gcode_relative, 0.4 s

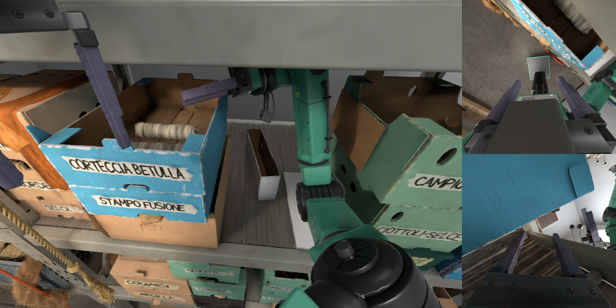R 443 -218 1444, 30 94 -13, -81 33 49, 58. L 330 -29 1472, 0 0 -100, 0 -100 0, 80. Camera 120 -57 1582, 61 -50 -62, -64 -77 0

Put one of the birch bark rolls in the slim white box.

T1 G91 G1 X54.6 Y9.4 Z-29.7 A-13.4 B-4.0 C-6.5 S58.0
